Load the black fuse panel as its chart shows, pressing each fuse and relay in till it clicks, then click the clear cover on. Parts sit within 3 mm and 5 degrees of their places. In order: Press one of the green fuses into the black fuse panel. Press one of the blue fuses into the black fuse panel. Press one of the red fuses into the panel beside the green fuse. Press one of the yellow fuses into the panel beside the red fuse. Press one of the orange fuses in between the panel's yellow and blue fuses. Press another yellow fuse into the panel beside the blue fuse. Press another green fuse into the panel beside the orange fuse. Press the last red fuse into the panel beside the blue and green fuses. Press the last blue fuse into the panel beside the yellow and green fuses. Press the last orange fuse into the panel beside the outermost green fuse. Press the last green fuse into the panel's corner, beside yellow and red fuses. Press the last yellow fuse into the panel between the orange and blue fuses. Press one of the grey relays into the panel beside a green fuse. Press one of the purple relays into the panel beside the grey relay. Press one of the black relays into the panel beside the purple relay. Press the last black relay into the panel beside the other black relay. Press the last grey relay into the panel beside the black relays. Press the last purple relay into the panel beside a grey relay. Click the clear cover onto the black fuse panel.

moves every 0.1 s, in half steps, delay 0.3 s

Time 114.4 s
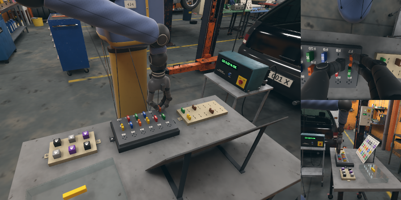C535 R512637428505600503592494540002t500487676i515512678m485511678e414505399

hold
hold
R501508502
R501516502e504508500
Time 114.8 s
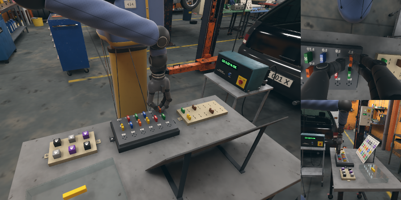C535 R512638429505600503592494540002t500487676i515512677m485511678e415506399

R501518502
R501518502
R501518502
hold
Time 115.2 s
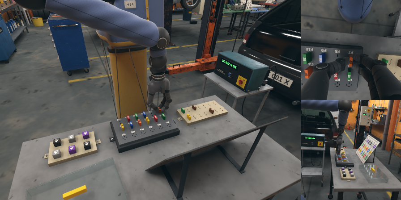C535 R512639429505600503592494540002t500487675i515512677m485511678e415506399

hold
R501506502t500514494i500489496m500489496
R501500502t500500501i500499500m500499500
R501498502t500499500i500501500m500501500
R501498502t500498500i500502500m500502500
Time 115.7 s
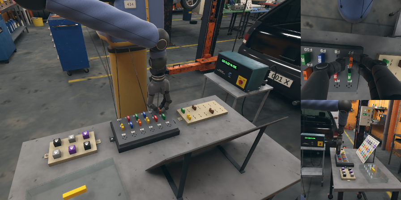C535 R512640429505600503592494540002t500487675i515512677m485511678e415507399

R501496502t500497499i500503499m500503499
R502492504t500497499i500503499m500503499
R502482504
R502474504t500499501i500503501m500504501
